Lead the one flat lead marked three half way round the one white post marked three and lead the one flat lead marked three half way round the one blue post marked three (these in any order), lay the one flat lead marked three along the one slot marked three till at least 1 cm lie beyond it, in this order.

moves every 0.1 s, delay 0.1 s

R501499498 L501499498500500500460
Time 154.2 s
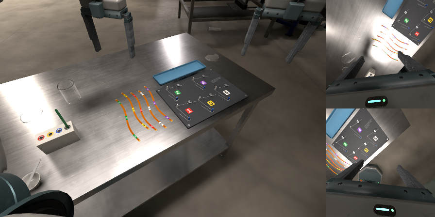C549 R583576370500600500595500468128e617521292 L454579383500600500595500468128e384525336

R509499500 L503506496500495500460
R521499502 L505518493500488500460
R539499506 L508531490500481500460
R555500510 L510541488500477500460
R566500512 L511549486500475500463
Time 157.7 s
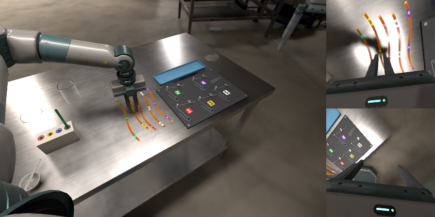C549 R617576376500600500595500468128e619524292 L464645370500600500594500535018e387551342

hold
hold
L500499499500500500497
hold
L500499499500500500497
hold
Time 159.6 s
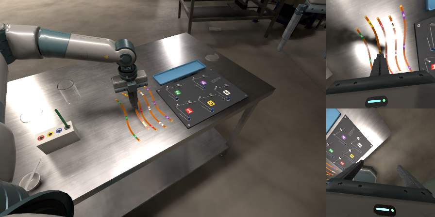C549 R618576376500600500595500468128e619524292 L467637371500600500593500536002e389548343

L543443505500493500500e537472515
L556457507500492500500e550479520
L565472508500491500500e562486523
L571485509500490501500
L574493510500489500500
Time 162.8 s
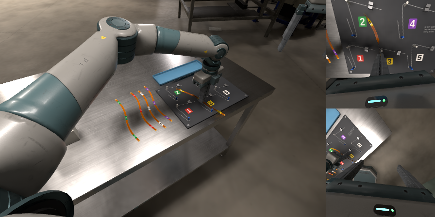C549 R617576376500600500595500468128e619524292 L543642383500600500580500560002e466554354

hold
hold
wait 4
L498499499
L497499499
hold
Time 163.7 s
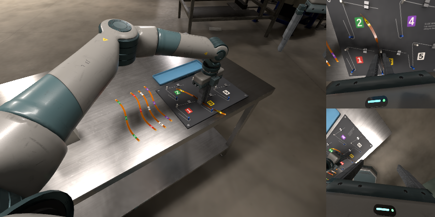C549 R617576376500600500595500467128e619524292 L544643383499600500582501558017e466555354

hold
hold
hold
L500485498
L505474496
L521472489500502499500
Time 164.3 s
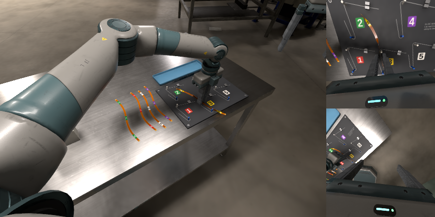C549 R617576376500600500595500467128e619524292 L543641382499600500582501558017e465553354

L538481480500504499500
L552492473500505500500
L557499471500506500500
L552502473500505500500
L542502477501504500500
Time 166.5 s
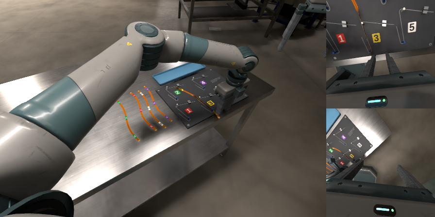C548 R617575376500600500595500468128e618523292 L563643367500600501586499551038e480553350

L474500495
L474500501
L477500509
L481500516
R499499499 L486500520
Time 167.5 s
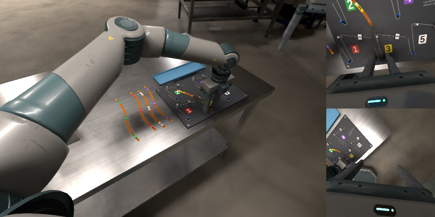C548 R618576376500600500595500467128e618524292 L551644372500600500586500551038e471553353

R498499499 L499500499
hold
hold
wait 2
L499500499500500499521
hold
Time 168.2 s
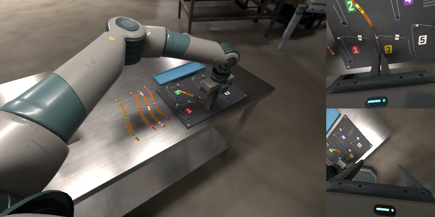C548 R617576376500600500595500467128e618524292 L551644373499600500586501551005e471553353

hold
hold
L499492500
L497480502501499501500
L488473510502495501500
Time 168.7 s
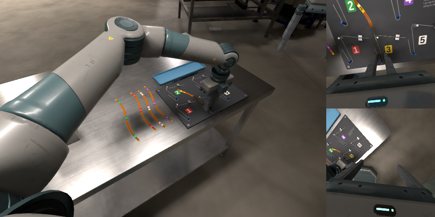C549 R617576376500600500595500467128e618524292 L550643373500600500586500551026e470553353

L472476523504488503500
L458485535505481504500
L448493544506477505500
L445497547507476506500
L444499548507475506500
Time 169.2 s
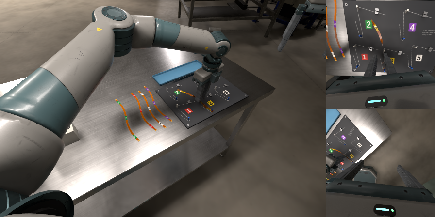C549 R617576376500600500595500467128e618524292 L536637386494600506572500569026e462547355

L449499544506477506500
L456499537505480506500
L468499525503486504500
L481499514502492503500
L490499506
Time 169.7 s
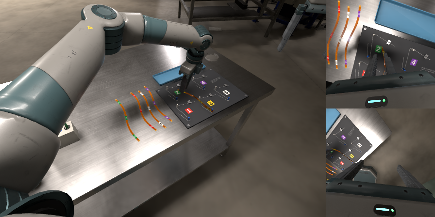C549 R617576376500600500595500467128e619524292 L521637399486599509554500584026e457547355

hold
hold
hold
L503506504500502499500
L505513507499504498500
L506519508499505498500
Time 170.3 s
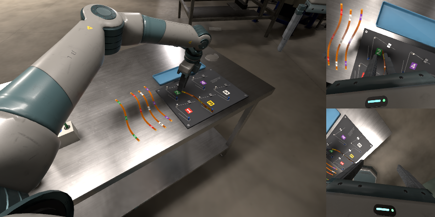C549 R617576376500600500595500467128e618524292 L520637401485599509553500585026e458548356

L504519505
L501514502
L500507500
hold
hold
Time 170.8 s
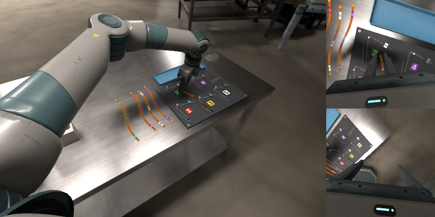C549 R617576376500600500595500467128e618524292 L522643403487599509556500583026e459552355

L499500499500500500497
hold
L499500499500500500497
hold
L499500498500500500497
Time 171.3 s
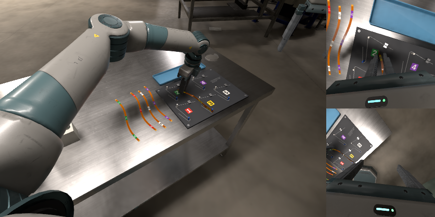C549 R617576376500600500595500467128e618524292 L522643403487599509556500583021e459552355

hold
L499500499500500500497
hold
L499500499500500500497
hold
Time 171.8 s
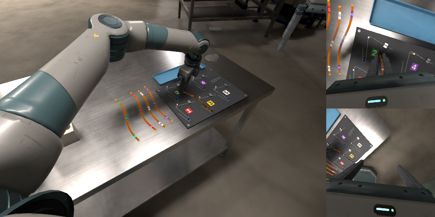C549 R617576376500600500595500468128e618524292 L522643403487599509556500583014e459552355

L499500499500500500497
hold
L499500498500500500497
hold
L499500498500500500497
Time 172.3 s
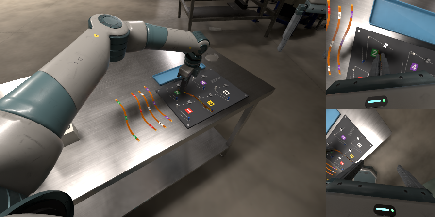C549 R617576376500600500595500467128e618524292 L522643403487599509556500583006e459552355

hold
hold
L499500499
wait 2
L502498502501508502500
L506496506502516504500
L509494509504522505500
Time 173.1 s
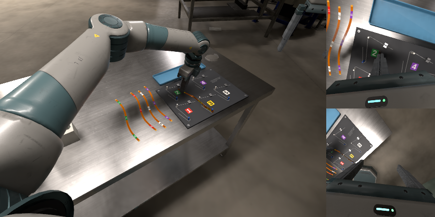C549 R617576376500600500595500467128e619524292 L522643403487599510559500581001e460552355

L511493510505525505500
L511493509506525504500
L511494508506526504500
L512494507506526503500
L512494508506526503500
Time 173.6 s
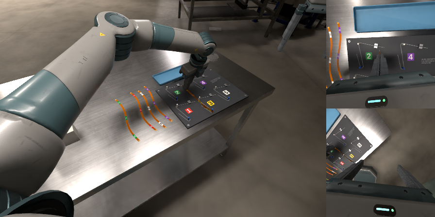C549 R617576376500600500595500467128e618524292 L527641407486597522584500554001e464550354

L513495507506526503500
L513495506506526503500
L514495505506526502500
L514495504506526501500
L515495504506526501500
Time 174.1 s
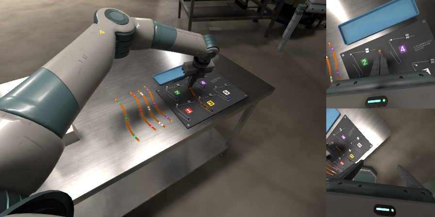C549 R617576376500600500595500467128e618524292 L533640410492594534598500522001e463548354

L516495503506526500500
L518494502504526500500
L520494501503526500500
L521494500502526500500
L522495499502526499500e500501500
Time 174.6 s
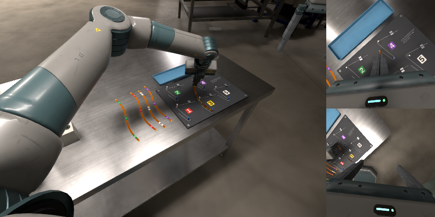C549 R617576376500600500595500467128e618524292 L540638411505592539599500487001e461548355

L521496497501527499500
L521496495501527499500
L521497494501527499500
L521498492501527499500
L521499490501526499500
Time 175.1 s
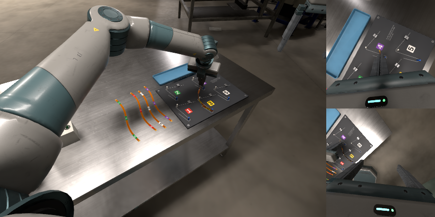C549 R617576376500600500595500467128e618524292 L549637410520591536588500452001e460548355

L520499488501526499500
L520500485501526499500
L521500483501527499500
L520501479500527499500
L520501477500527499500
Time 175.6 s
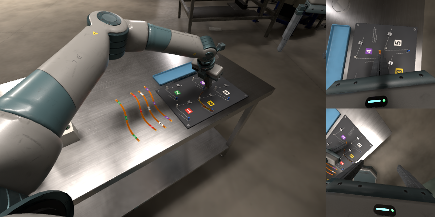C549 R617576376500600500595500467128e618524292 L556637405531591529568500427001e459550355

L517503475500526499500
L514503475500524499500
L509502481500517499500
hold
L501499495500504500500
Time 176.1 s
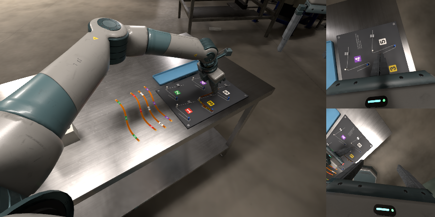C549 R617576376500600500595500467128e618524292 L562639396539590518542500409001e459555355

hold
L499499499
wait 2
L499500500
hold
L499502500
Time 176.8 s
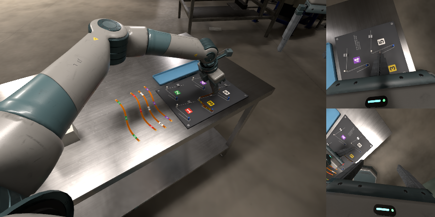C549 R617576376500600500595500467128e618524292 L563639396539591517541500409001e459555355

L499503500
L499505500
L499506499
L499508499
L499508499
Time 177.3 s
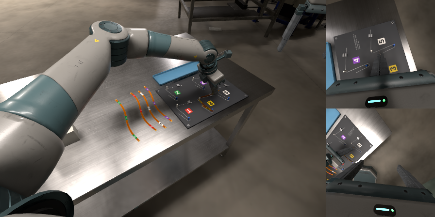C549 R617576376500600500595500467128e618524292 L563641397539591517541500409001e459557355

hold
L499502499500500500525
hold
hold
hold
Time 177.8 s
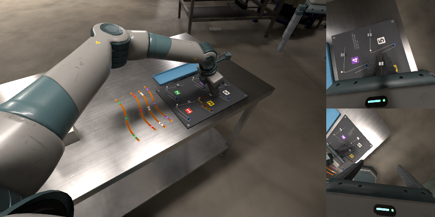C548 R617576376500600500595500467128e618524292 L563643397539591517541500409025e460558355

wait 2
L499491500
L498481499
L495466498
L490456495
L484451493
L481451493e480468501
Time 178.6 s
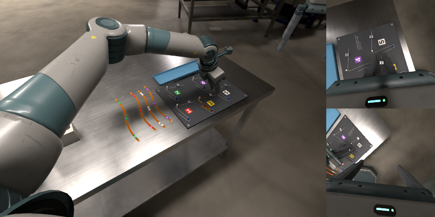C549 R617576376500600500595500467128e618524292 L561633396539591517541500409026e455550356

L483458493e483472500
L486467495e488481500
L491480496
hold
hold
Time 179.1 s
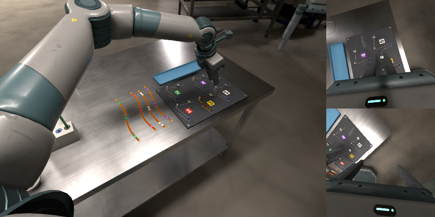C549 R617576376500600500595500467128e619524292 L556619394539590517541500409026e449542356

hold
hold
hold
hold
hold
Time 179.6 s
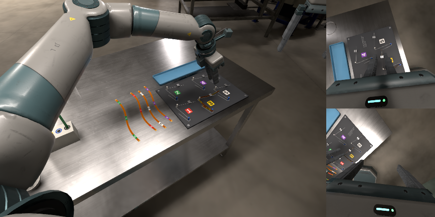C549 R617576376500600500595500467128e618524292 L555619394539591517541500409026e449542356

hold
hold
hold
